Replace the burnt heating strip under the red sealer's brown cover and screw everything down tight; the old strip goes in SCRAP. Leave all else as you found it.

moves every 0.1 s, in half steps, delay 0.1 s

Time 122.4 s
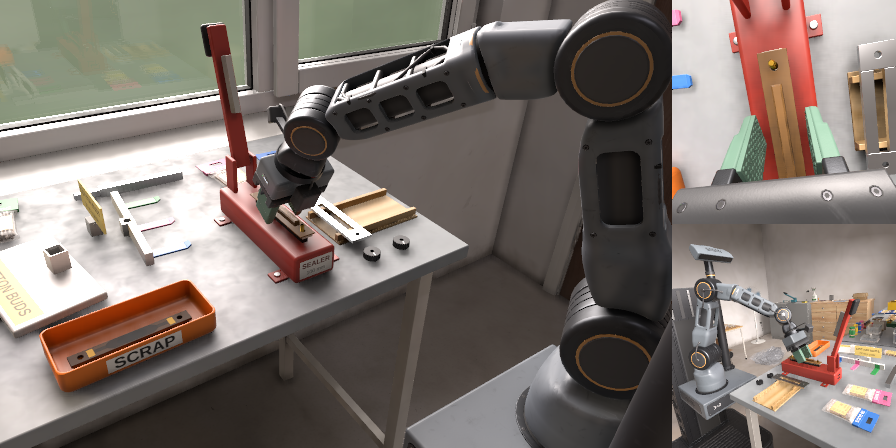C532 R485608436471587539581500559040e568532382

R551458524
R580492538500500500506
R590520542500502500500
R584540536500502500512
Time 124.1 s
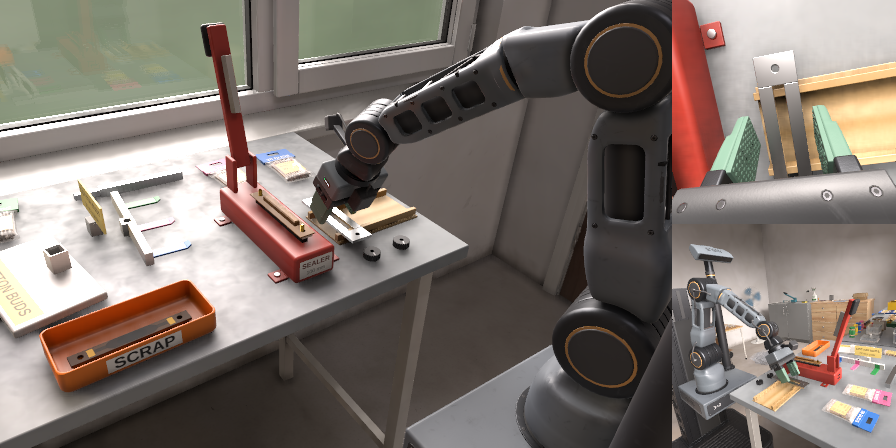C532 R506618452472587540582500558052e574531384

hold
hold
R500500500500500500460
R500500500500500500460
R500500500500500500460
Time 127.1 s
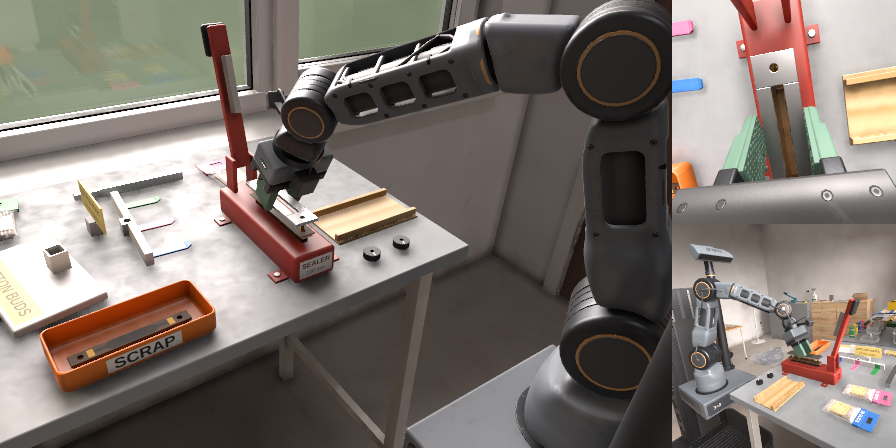C532 R484603436472587539581500558037e569532381

R500506500
R500504502
R498502502
R498504504
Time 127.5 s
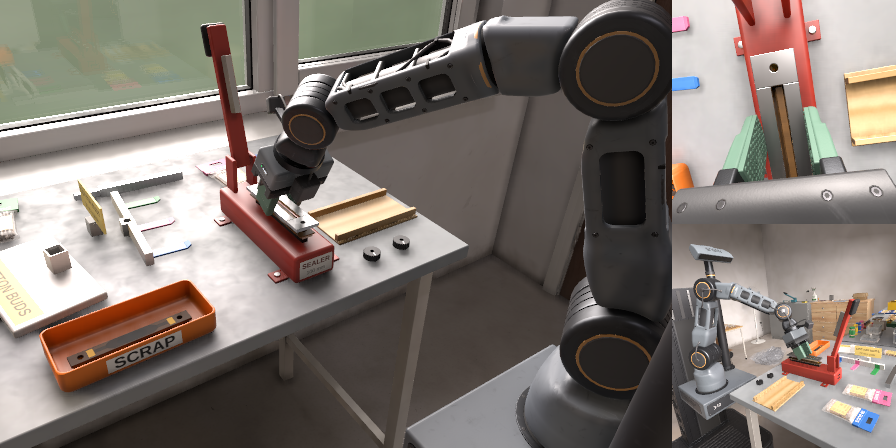C532 R484605436471587539581500558037e569532381

R498504504
R500504502
R500506498
R502510498
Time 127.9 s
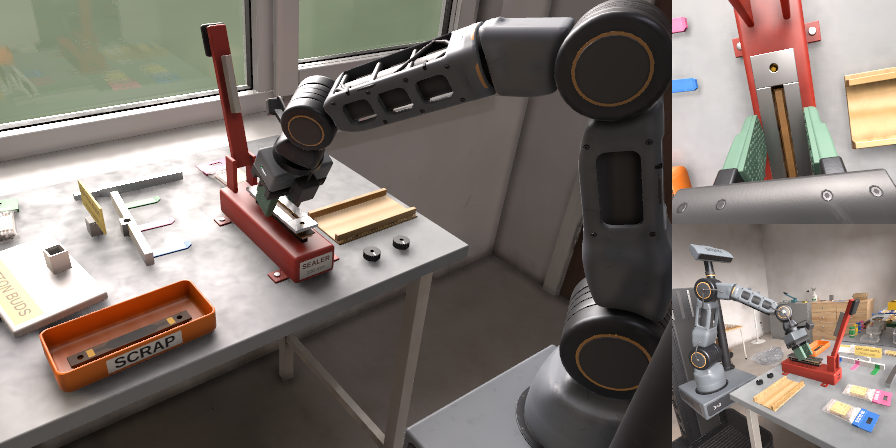C532 R484606437472587539581500558037e568532382

R502508498
hold
hold
R500502500500500500515
hold
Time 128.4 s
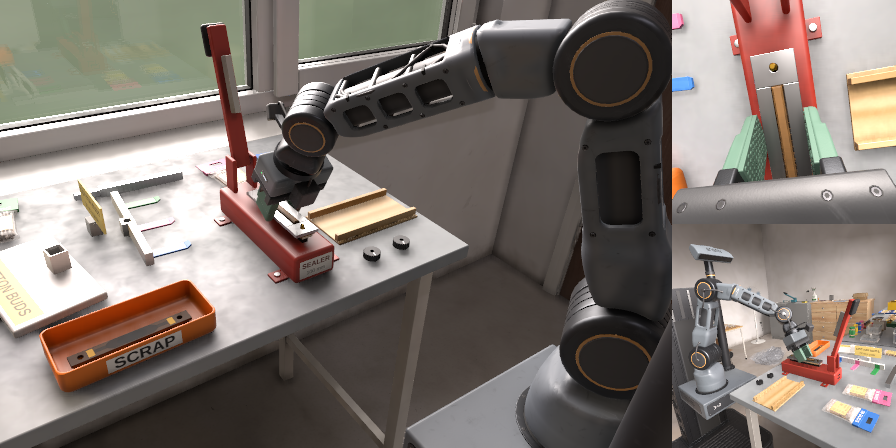C532 R484608436472587539581500558037e568532382

hold
hold
R500500500
hold
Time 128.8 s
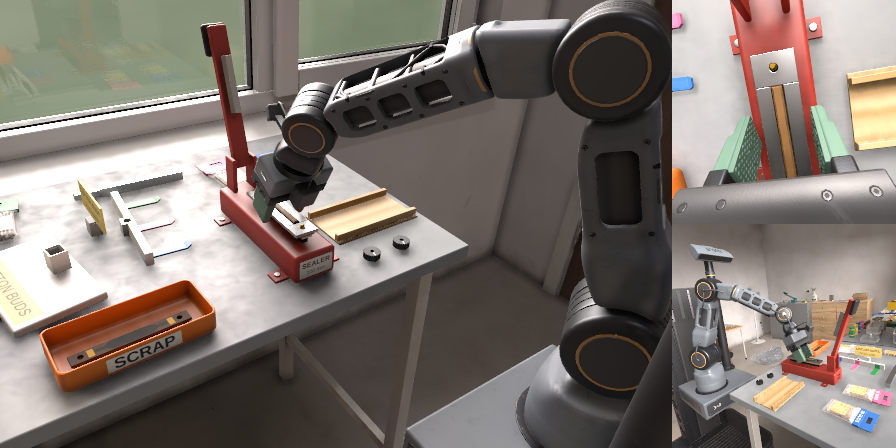C532 R484608436472587539581500558052e567532382

hold
hold
R502468500
R510442500498500498500
R546454500490498492500
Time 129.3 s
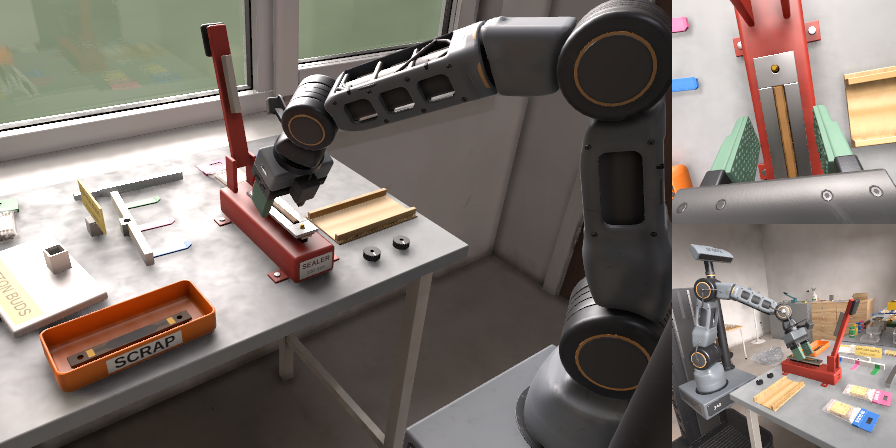C532 R485603436472588539581500558052e568532381

R584482502479498485500
R608500503475498481500
R612508503473498479500
R612514503471498479500
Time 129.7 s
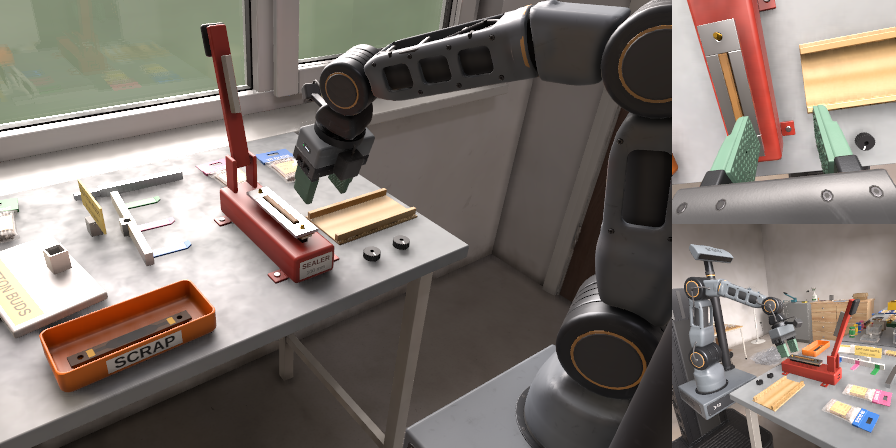C532 R503600436481595525580500560052e578530378

R612522503471498477493
R600540502475500481500
R586556502481500485490
R564556501487500489500
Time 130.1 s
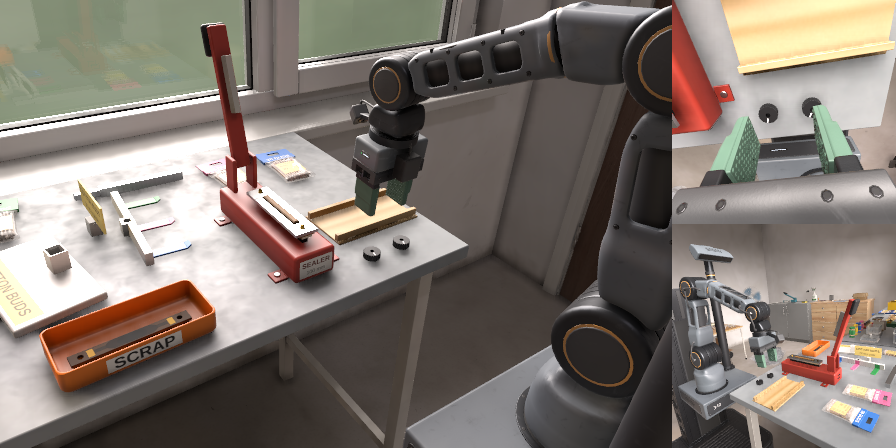C532 R526607437495600506580501560049e583529377

R542546500492500492500
R522526501496500494500
hold
R500500500
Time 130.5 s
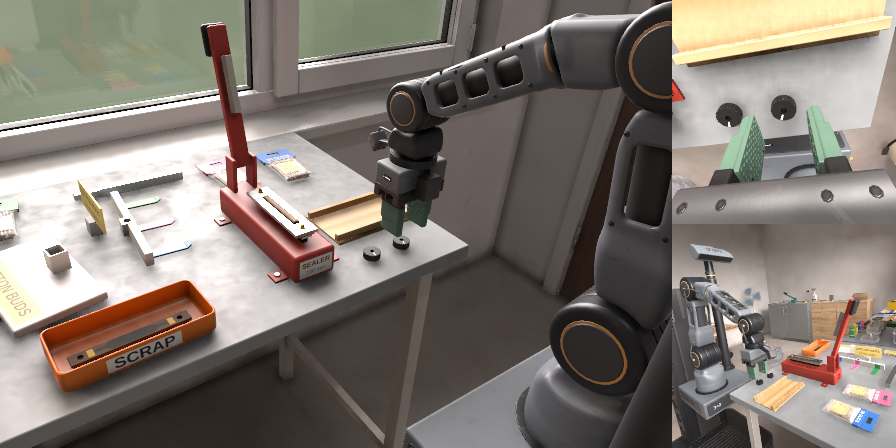C532 R534615437500600500580500561042e583529378

hold
R500504500
R500518500
R498532500
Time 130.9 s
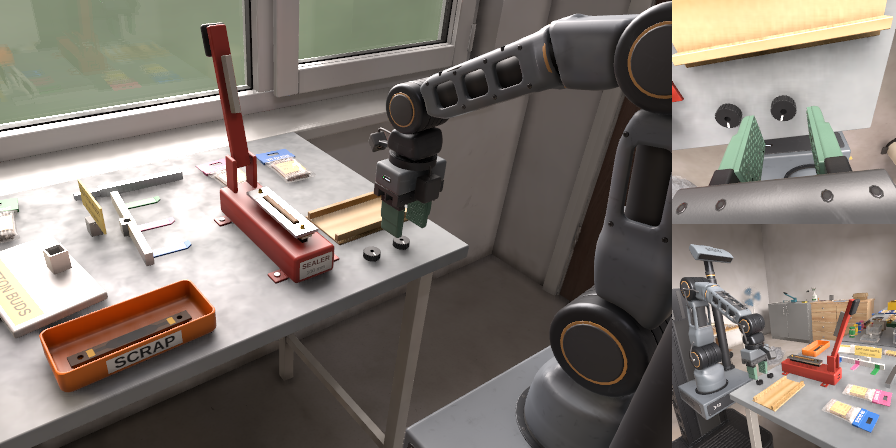C532 R534615437500600501580500561042e582529378

R498536500
R500532500
R500518500
hold
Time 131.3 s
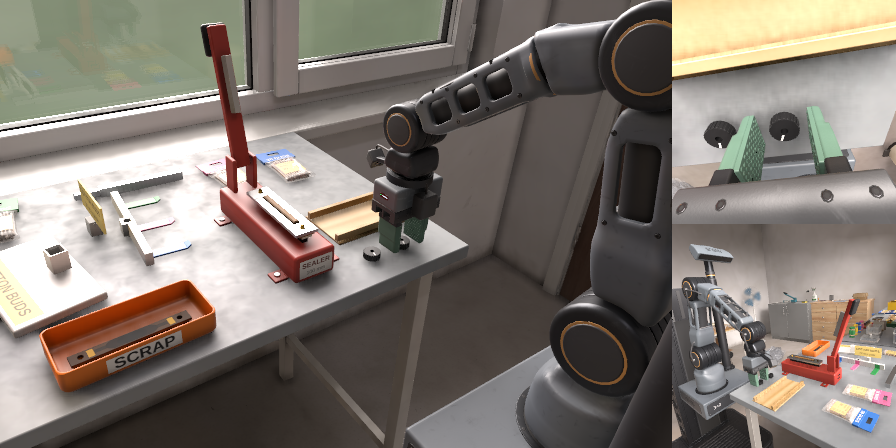C532 R533623437500600501580500561042e580530381

hold
R500500500500500500460
R500500500500500500460
R500500500500500500460
hold
R500500500500500500464
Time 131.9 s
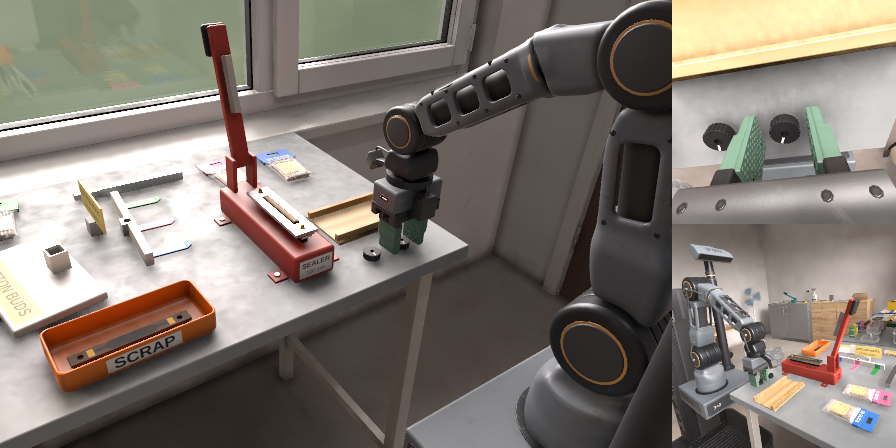C532 R533623437500600501580500561036e580530381

hold
hold
hold
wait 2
R496472500498480500500
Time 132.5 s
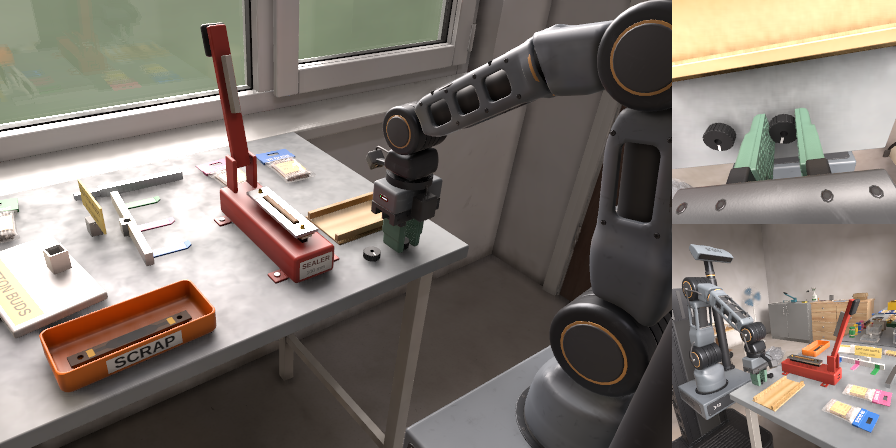C532 R533623437500600501580500561023e580530381

R490442502498456500500
R476432505500438502500
R462434506500424502500
R450440508500418500500
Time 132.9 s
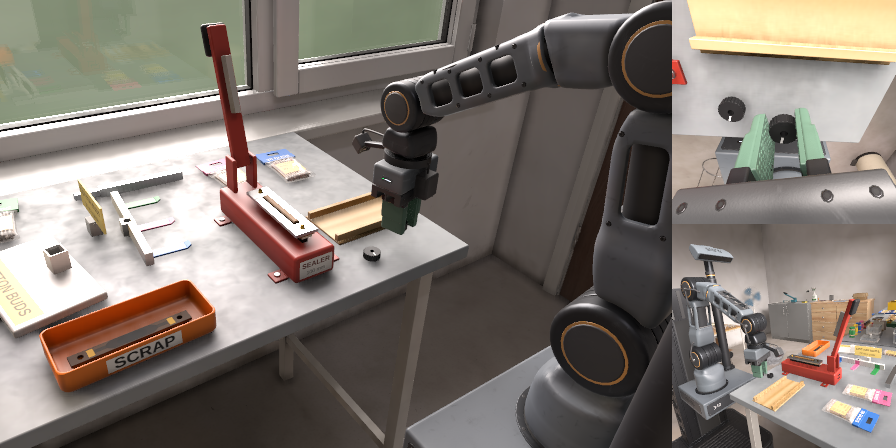C532 R531613437500600500559500581023e581530379

R444448508500418500500
R440462507500418500500
R438474505500418500500
R432484507500418502500
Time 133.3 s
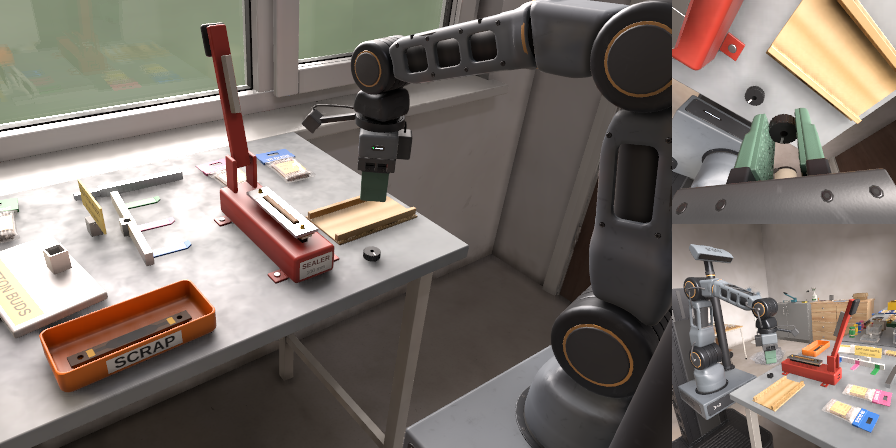C532 R519601439500600500500500600023e577530382

R428492507500418502500
R426498505500418502500
R424498505500418502500
R424498505500418500500
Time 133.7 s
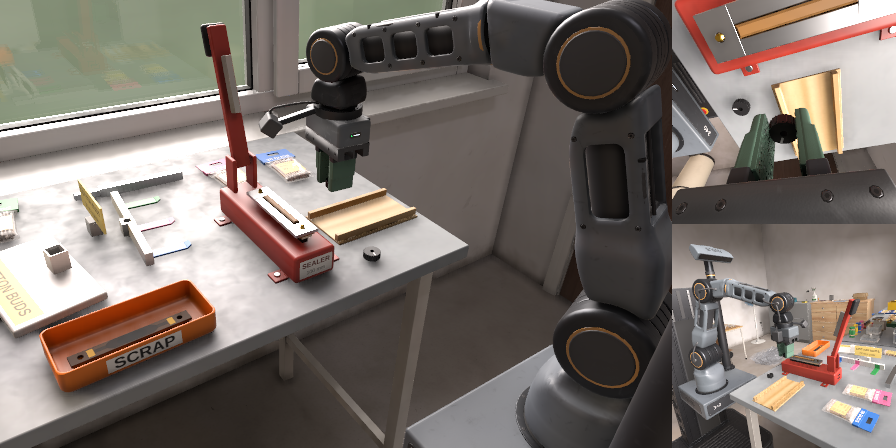C532 R504599440500600500441500581023e567534388

R426498507500418500500
R430500509500418502500
R439502513500418502500
R449504518500420502500
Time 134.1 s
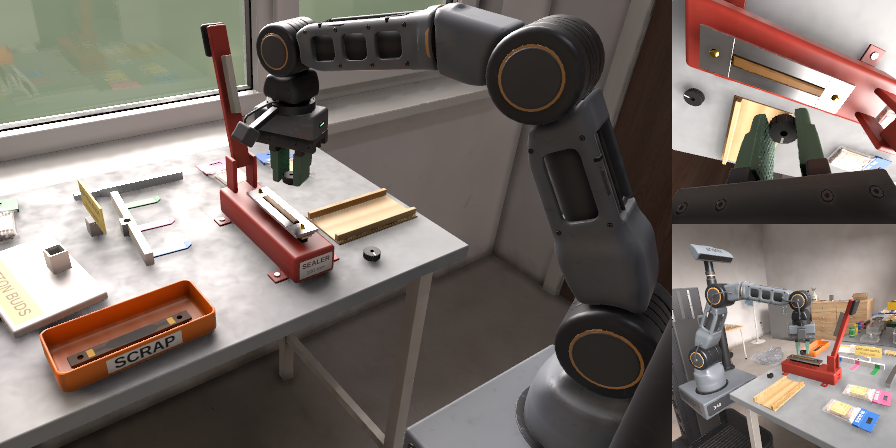C532 R487598442500600500405500531023e556540394

R459506522498424500500
R471506519500438500500
R479506515500456502500
R490502506500476502500
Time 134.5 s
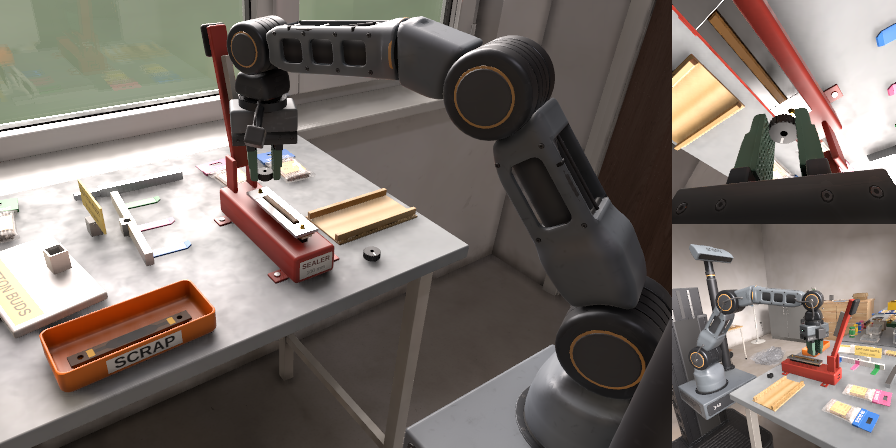C532 R478599446500600500403500476023e547546399

hold
R500500500
hold
R500502500
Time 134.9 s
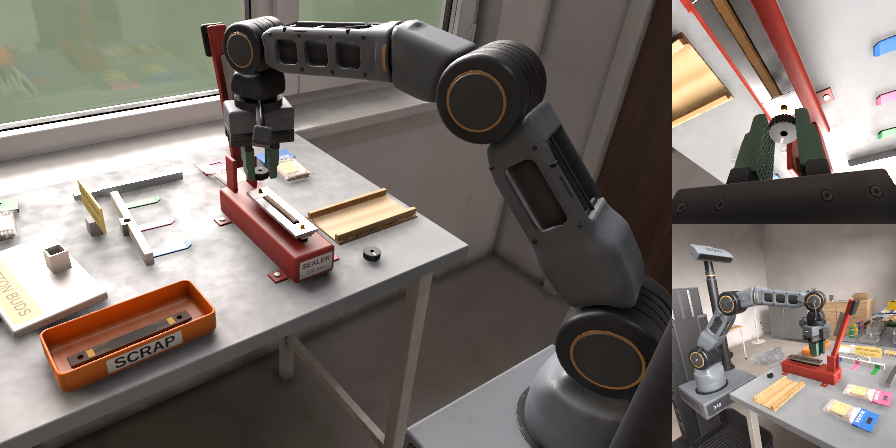C532 R476600447500600500406500466023e546547400

R500512498
R500524498
R500524500
R500516500
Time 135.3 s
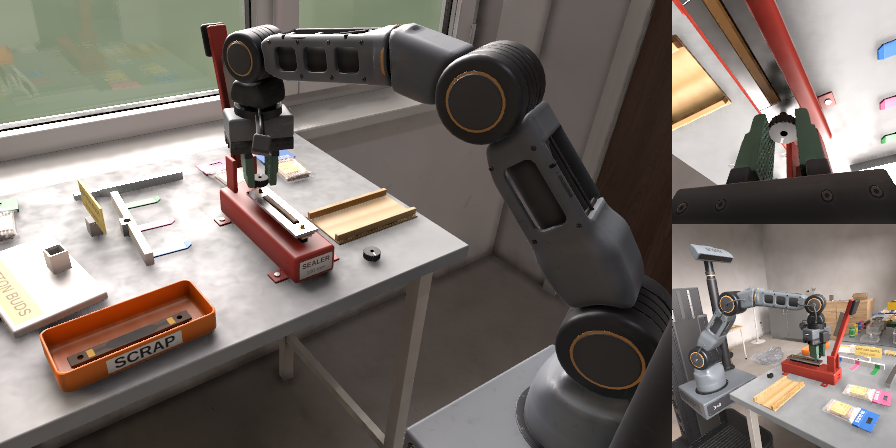C532 R476603447500600500406500466023e546548400

R500514500
R500512498
hold
hold
R500510500500546500500
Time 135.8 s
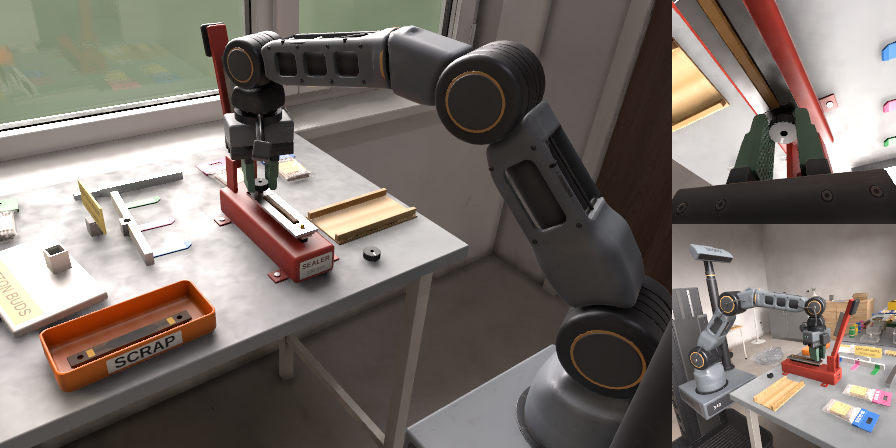C532 R476604447500600501406500466023e546548400

R500510500500592500500
R500510500500610500500
R500510500500610498500
R500510500500610498500
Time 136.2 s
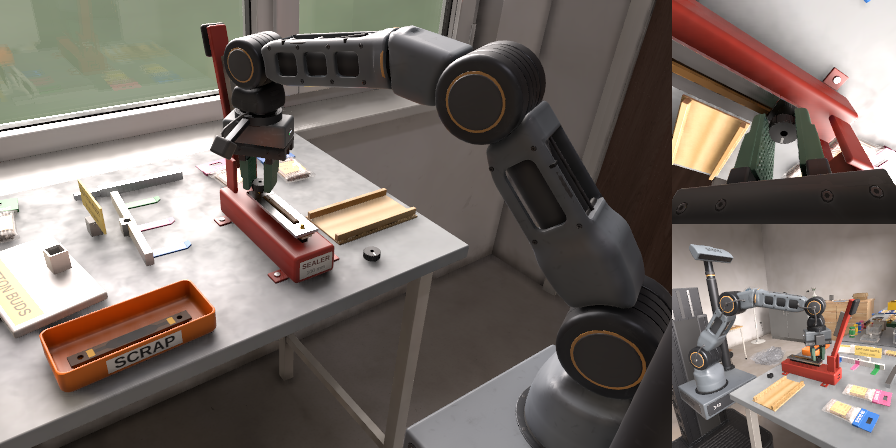C532 R476604447499600501405499530023e546548400

R500510500500612500500
R498510500500612498500
R498508500500610498500
R498508502500610500500
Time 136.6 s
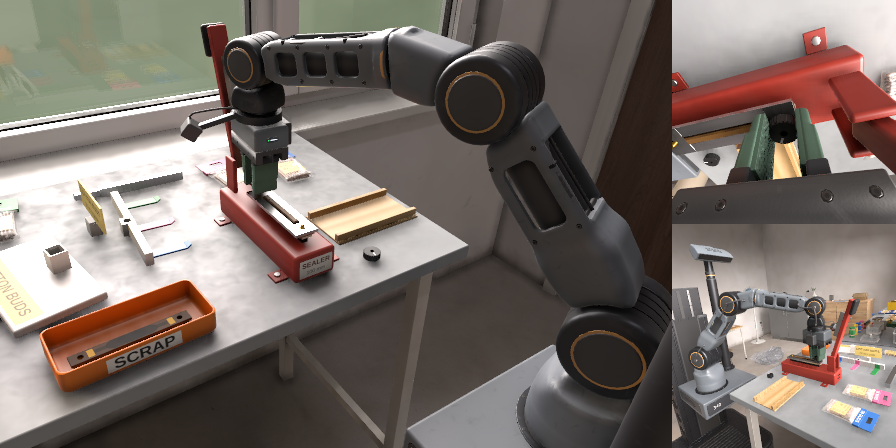C532 R476605447500600501458499591023e546548400

R498508502500612500500
R498508502500612500500
R498508502500612500500
R500506502500610500500
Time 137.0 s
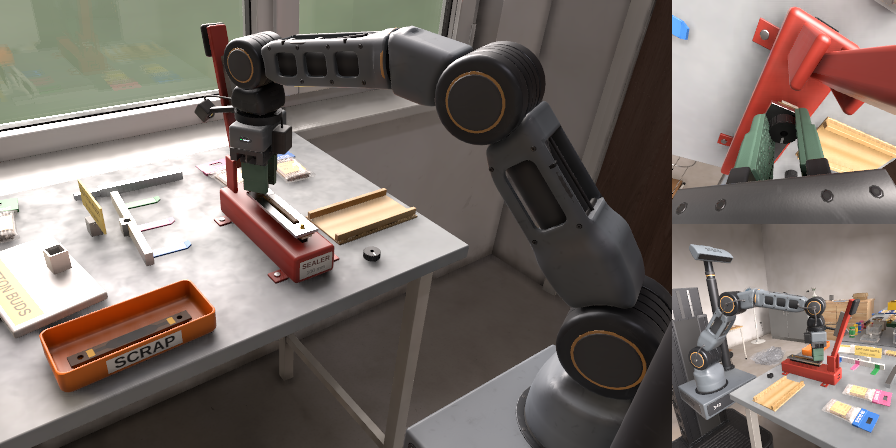C532 R476605447500600501539500592023e546548400

R500506502500610500500
R500506504500612498500
R500506504500612498500
R500506504500610500500
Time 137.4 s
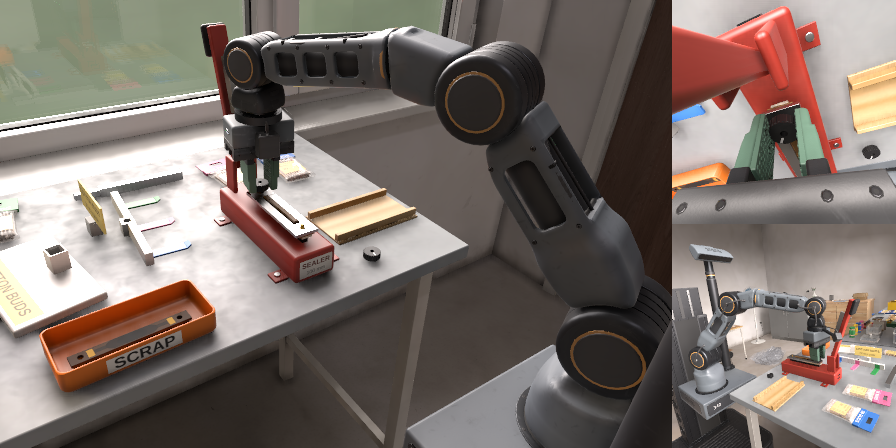C532 R476605447500600500594500534023e546548400

R500506504500612500500
R500504504500612498500
R502502502500612498500
R502500502500612498500
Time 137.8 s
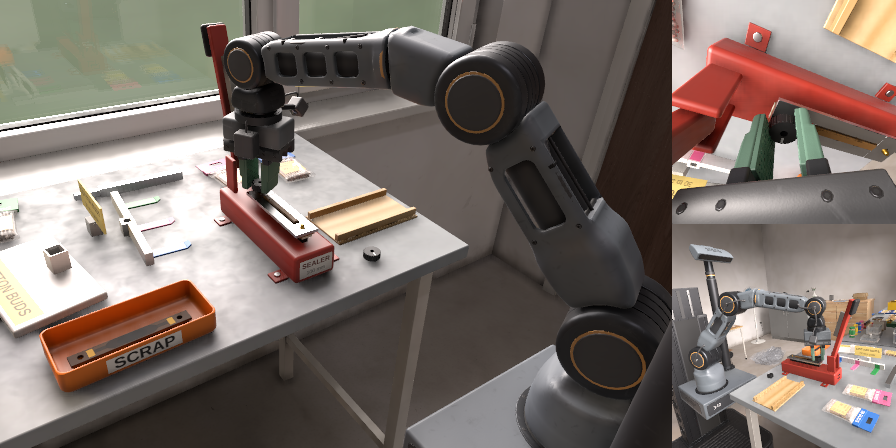C532 R476605447499600500588501453023e546548400

R502498502500610498500
R502496502500610498500
R502496502500610498500
R502494502500604498500
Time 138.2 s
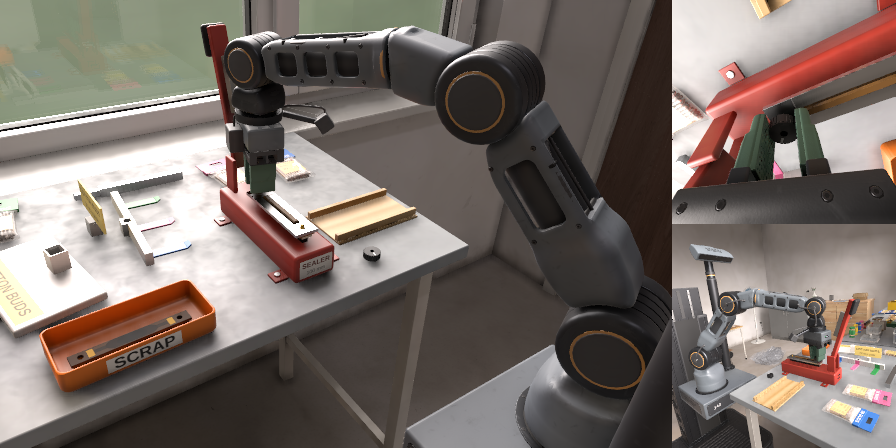C532 R476605447499600500525500403023e546548400

R502494502500590498500
R502492502500556498500
hold
R502492502500504500500
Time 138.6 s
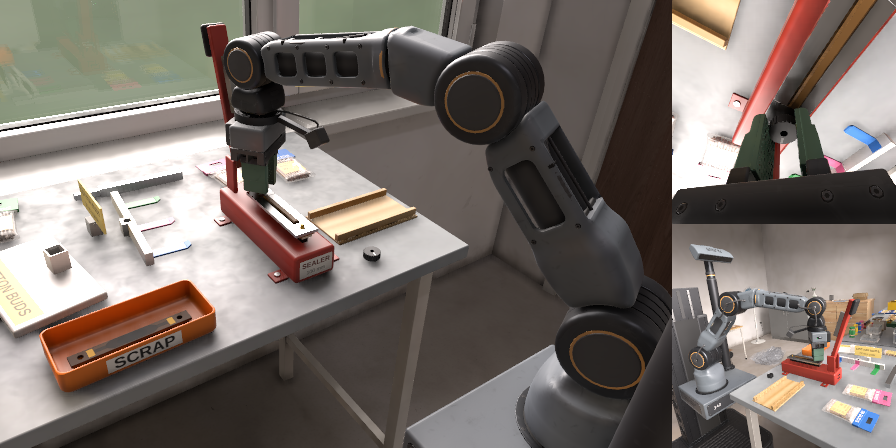C532 R476605447500600500473500404023e546548400

hold
R502494502
R502496502
R502500502500500500511
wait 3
R502500500
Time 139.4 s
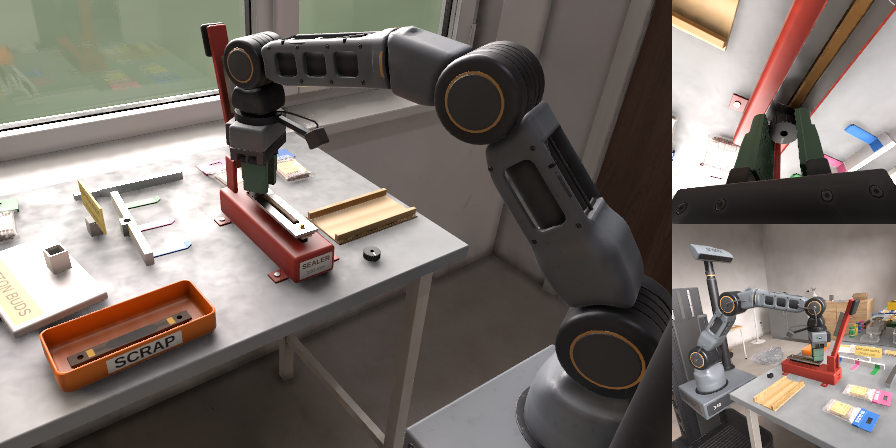C532 R476605447500600500472500404027e546548400

hold
R500500500
hold
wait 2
R500500500500454500500
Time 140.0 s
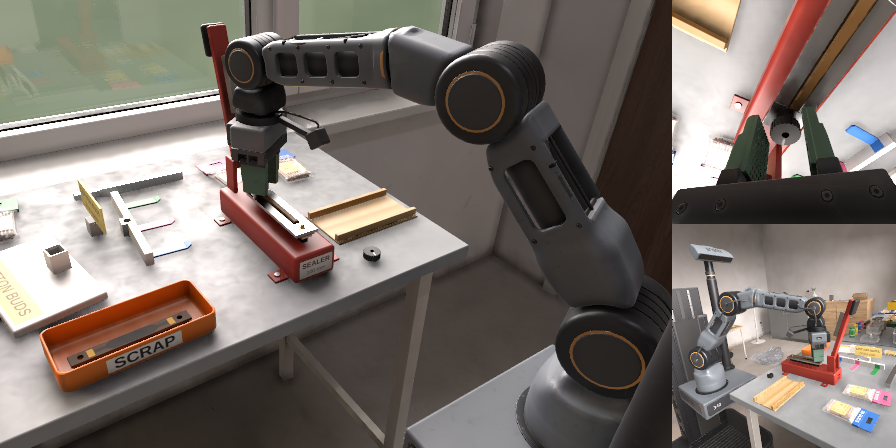C532 R477605447500600500472500404034e546548400

R498500500500408500500
R498500500500392500500
R500500500500392500500
R500498500500392502500
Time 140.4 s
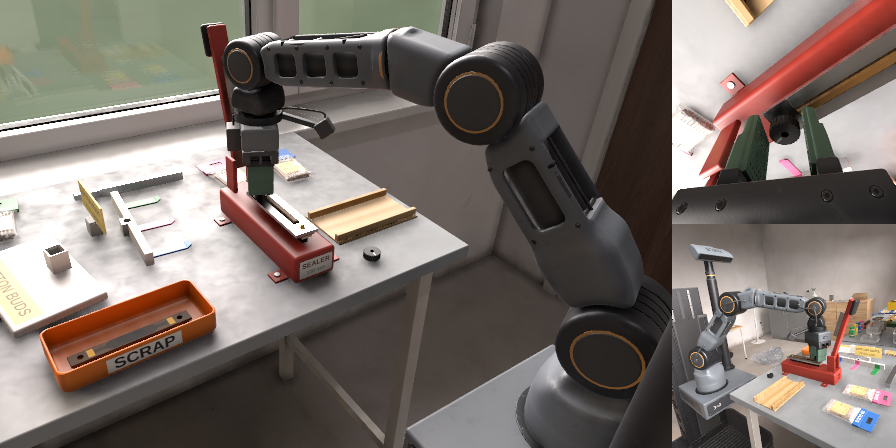C532 R476605447500600500526500404034e546548400

R500498500498390502500
R500500500500390500500
R500502500500390500500
R500500500500390500500
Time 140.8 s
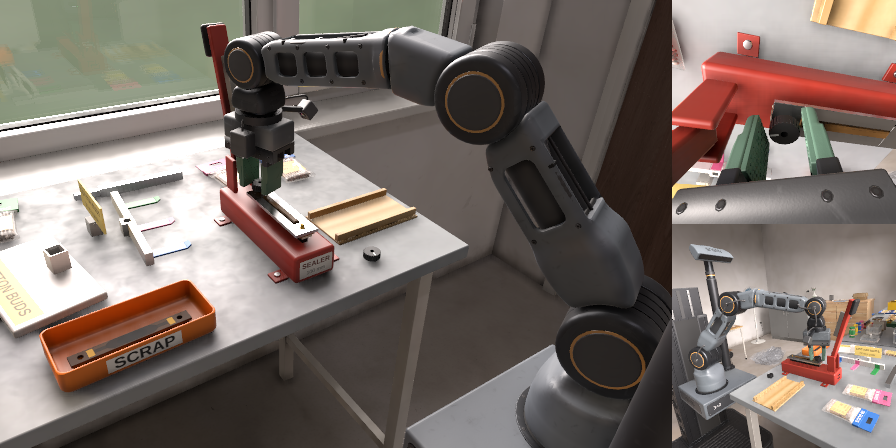C532 R476605447500600500589500454034e546548400

R500500502500390500500
R500500500500390500500
R500500500498392500500
R500498500498390500500
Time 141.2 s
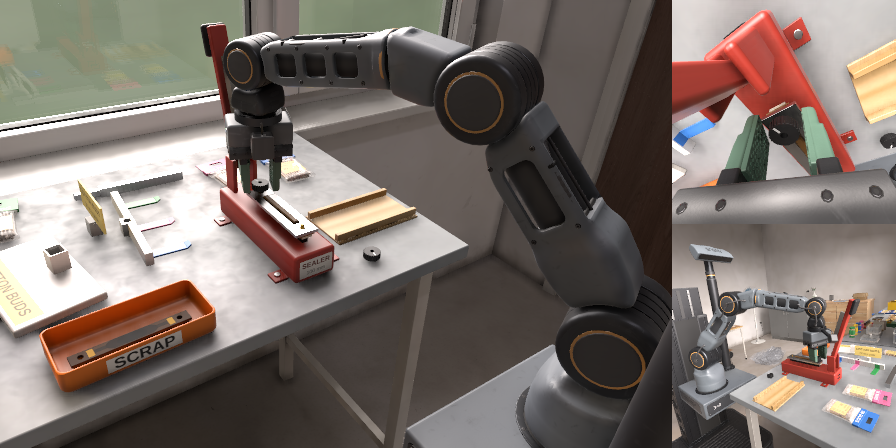C532 R476605447500600501594500535034e546548400

R500500500500390500500
R502500500500390502500
R502500500500390502500
R500500500500392500500
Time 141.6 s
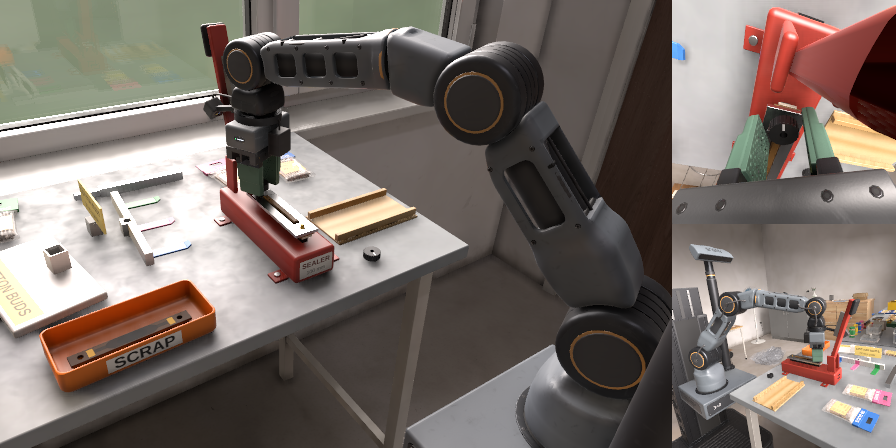C532 R476605447500600500537500593034e546548400

R498500500500390500500
R500500500500390500500
R502498500500390500500
R500500500500392500500
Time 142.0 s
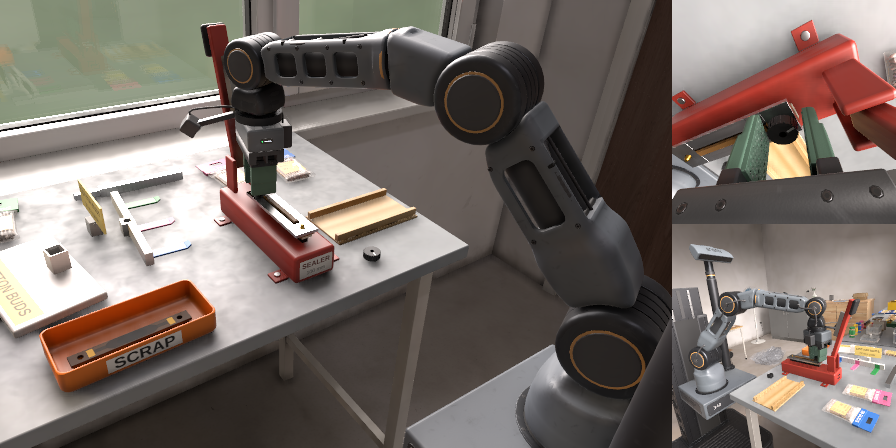C532 R476605447500600500456500590034e546548400

R500500500500390500500
R500500500498390500500
R500500500498392500466
R500500500500398502500
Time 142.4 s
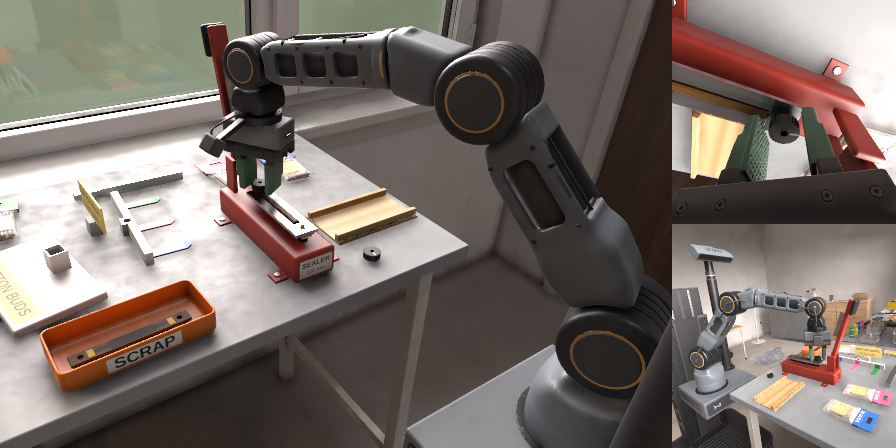C532 R476605447500600500404500528034e546548400

R500500500500412502500
R500500500500448500500
R500500500500482500500
hold
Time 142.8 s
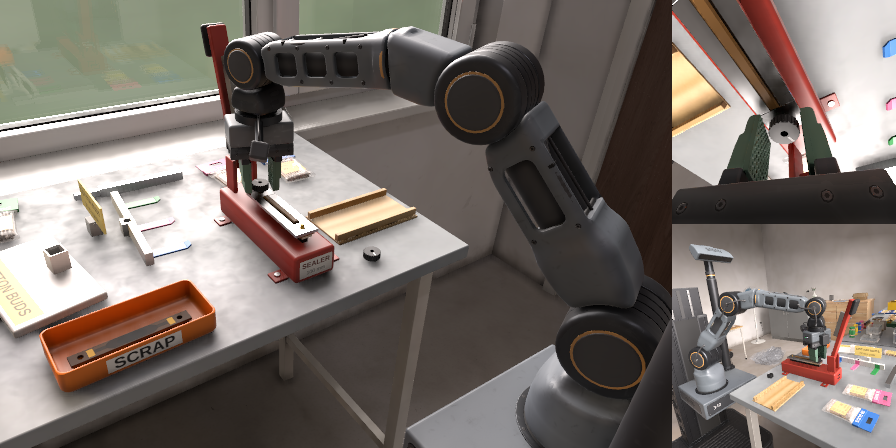C532 R476605447500600500405500468027e546548400

hold
hold
hold
R502498500500546500500
R502498500500592500500
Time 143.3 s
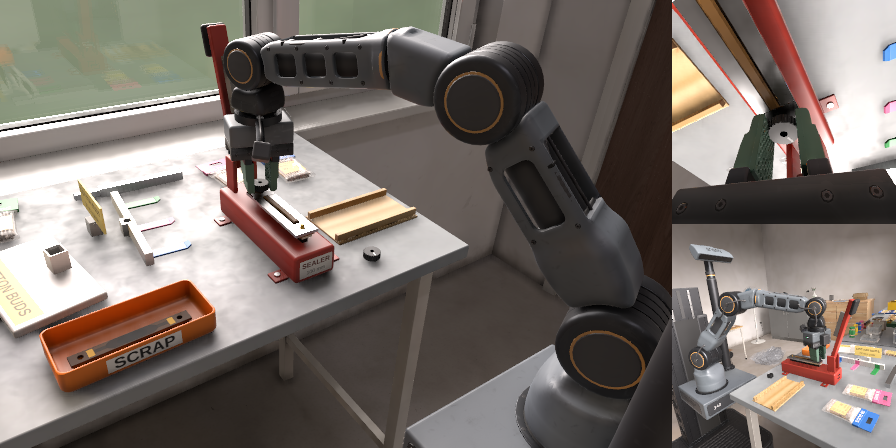C532 R476605447500600500405500470024e546548400

R500498500500610500500
R500498500500610498500
R500498500500610498500
R500498500500610500500
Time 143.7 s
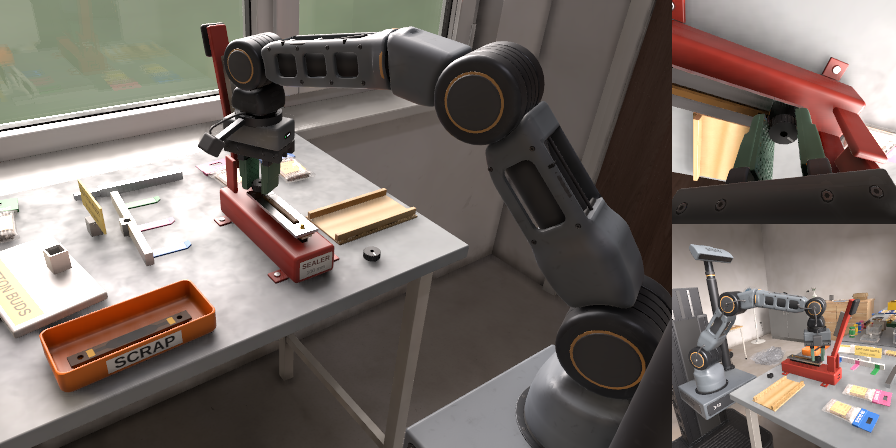C532 R476605447500600500413500549024e546548400

R500498500500610500500
R500498500500610498500
R500498500500610498500
R500498502500610500500
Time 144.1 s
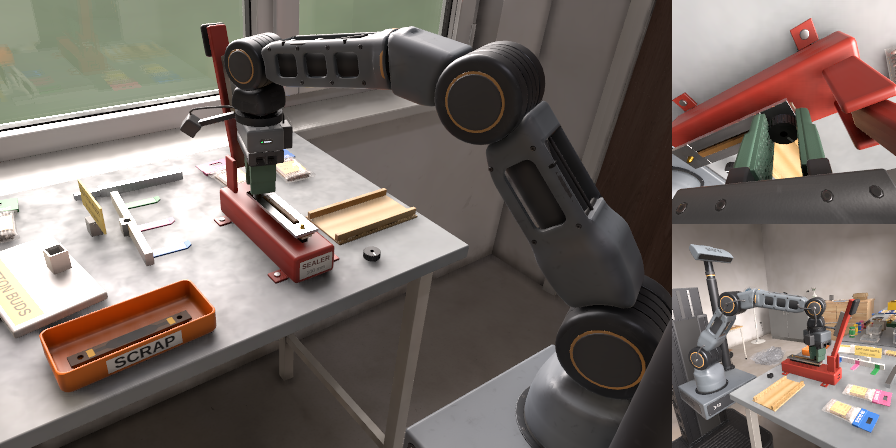C532 R477605447500600500478500598024e546548400

R500498502500610500500
R498498502500610498500
R498498502502610498500
R498498502502608500500
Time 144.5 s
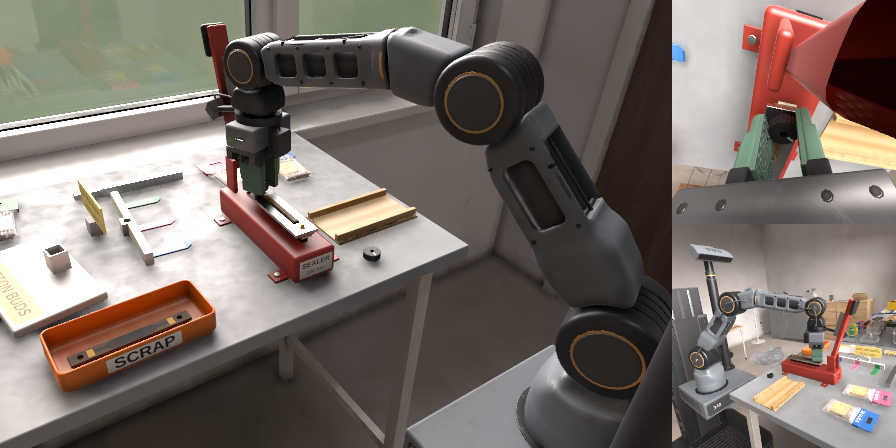C532 R477605447500600499557500582024e546548400

R500498502502610500500
R500498502502610500500
R500498502502610500500
R500498502502610498500
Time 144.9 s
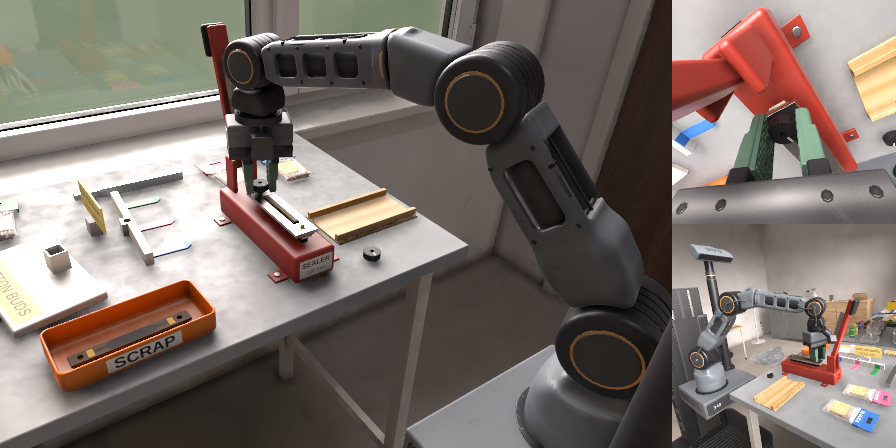C532 R476605447500600500599500513024e546548400

R500500504500610498500
R500500502500610500500
R500500502502610498500
R502498502500610498500
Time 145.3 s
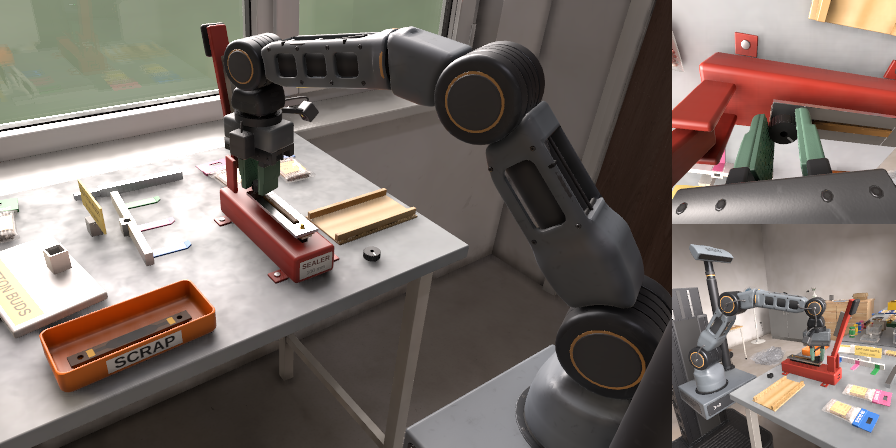C532 R476605447499600500576500435024e546548400

R502498502500610500500
R502500502500608500500
R502498502500600498500
R502498502500588498510
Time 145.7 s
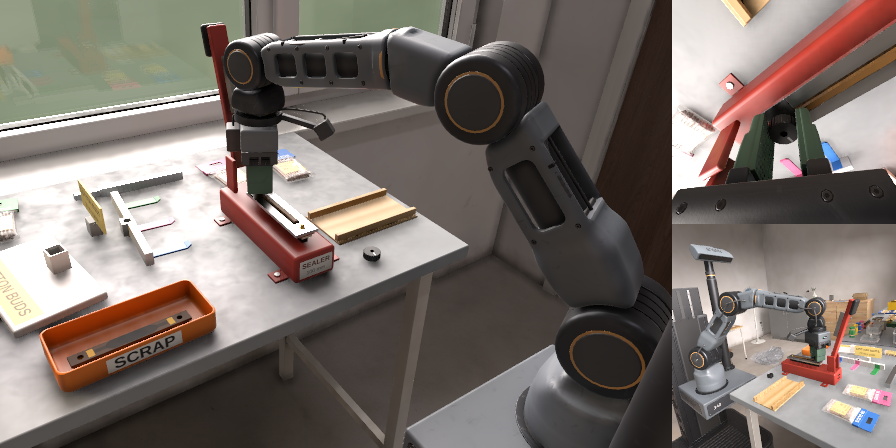C532 R476605447499600500505500400024e546548400

R502498502500554500500
R502498502500520500500
hold
hold
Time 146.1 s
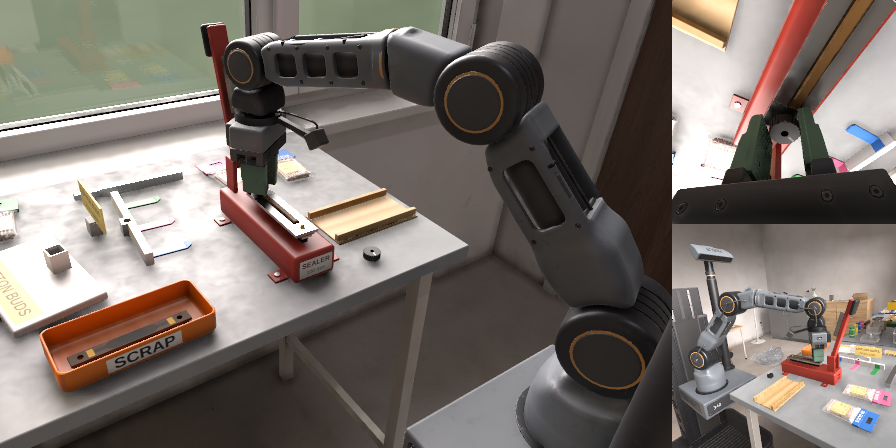C532 R476605448500600500471500404033e546548400

hold
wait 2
R500502500500454500500
R500500500500408500500
R500500500500390500500
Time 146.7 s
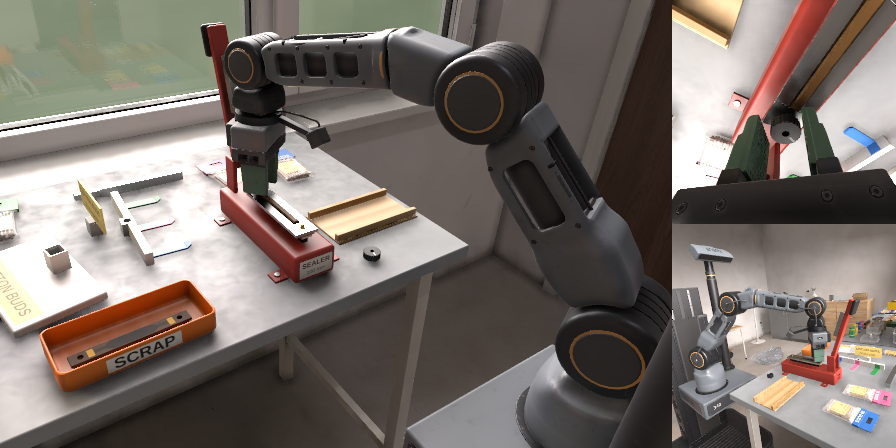C532 R477605448500600500485500401034e546548401

R500500500500390502500
R500500500500390502500
R500498500500390500500
R500500500500390500500
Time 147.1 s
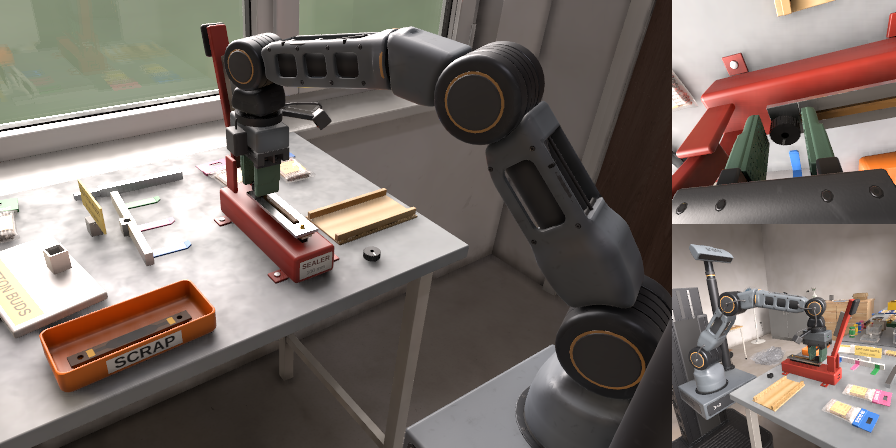C532 R476605448499600500563501422034e546548400

R500500500500390500500
R500500500500390500500
R500500500498390500500
R500500500498392500500
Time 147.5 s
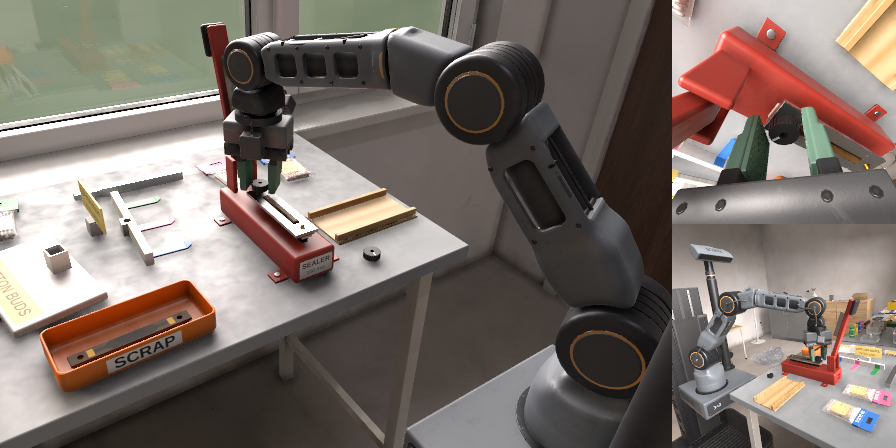C532 R476605447500600501600500495034e546548400

R500500500500392500500
R500500500500390502500
R500500500500390500500
R500500500500392500500
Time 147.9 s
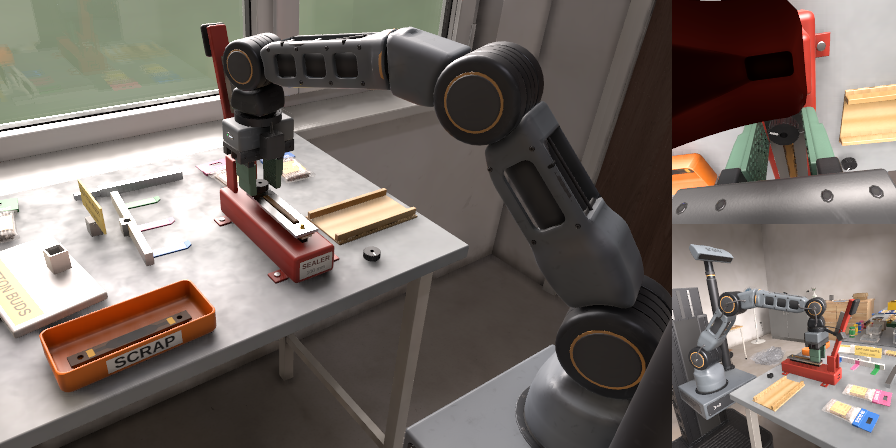C532 R476605447500600500571500570034e546548400

R500500500498392500500
R502500500498390500500
R500500500500390502500
R500498500500390502500
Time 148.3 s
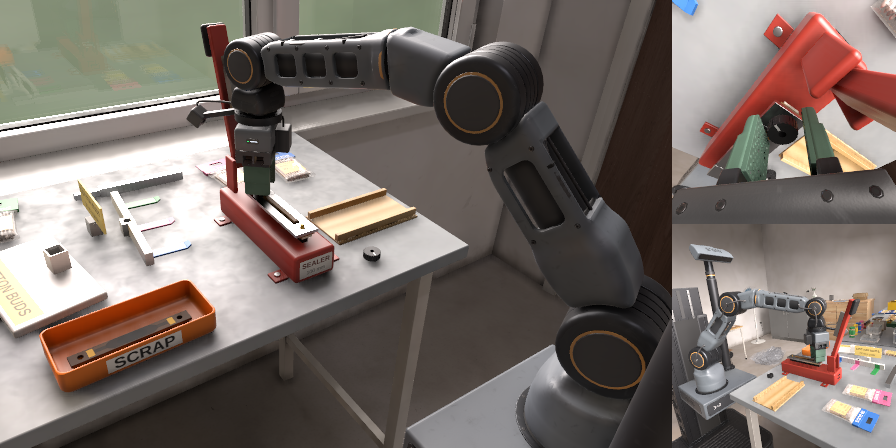C532 R476605447500600500496500600034e545548401

R500498500500390500500
R500500500500390500500
R500500500500390500500
R500500500500392500500
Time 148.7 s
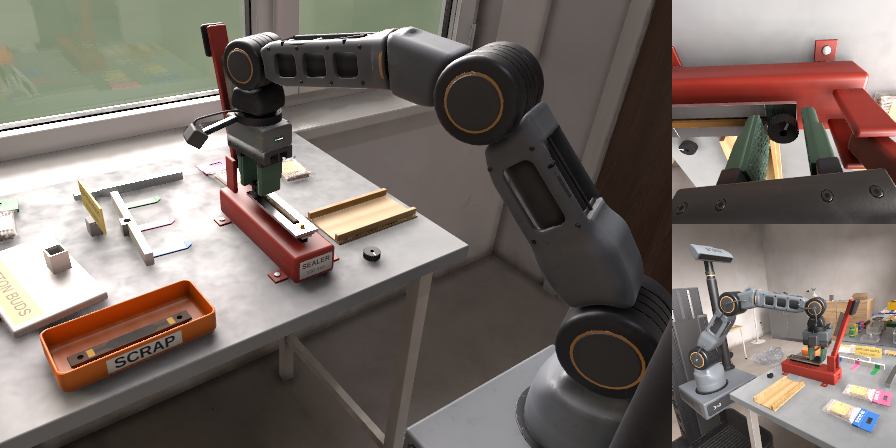C532 R476605447500600500423500564034e546548400

R500500500500392502466
R500500500500398502500
R500500500500412500500
R500500500500448500500
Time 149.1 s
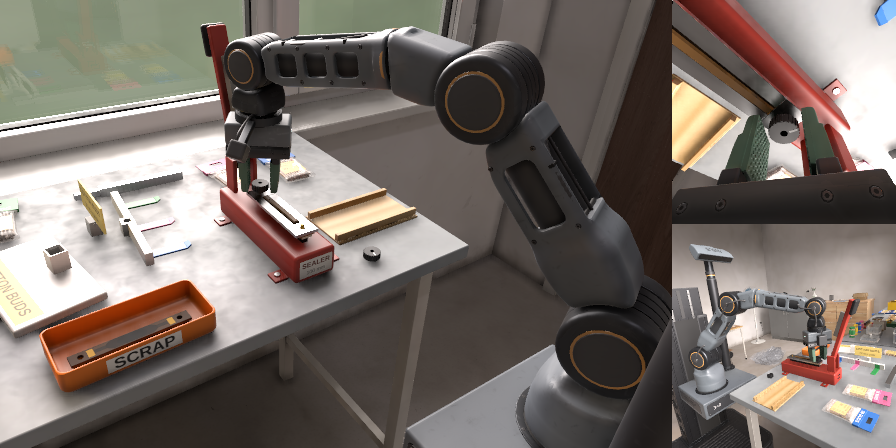C532 R476605447499600500401499489030e546548400

R502500500500482500500
hold
hold
hold
